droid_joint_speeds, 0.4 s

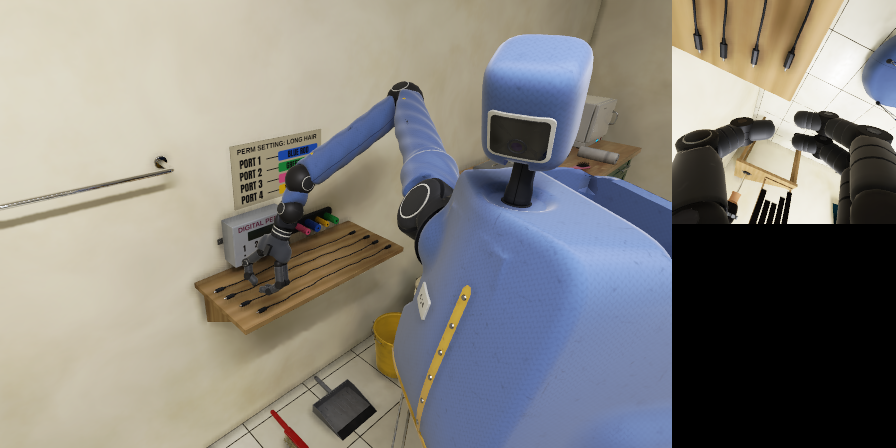R joints 36 110 -60 135 -38 -7 -28, 469 -556 1014, 39 15 -91, -77 59 -23, 20, tips 0 -22 158, 15 21 160, -15 21 160. Torso joints 791. Base. Camera 418 520 1778, -15 -88 -45, -99 15 3

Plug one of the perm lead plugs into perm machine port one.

[-0.13, 0.00, -0.19, 0.01, 0.20, -0.40, 0.32, 0.87, 0.000, 0.000, 0.000, 0.000, 0.000, 0.000, 0.000, 0.000, 0.000, 0.000, 0.000, 0.000, 0.000]
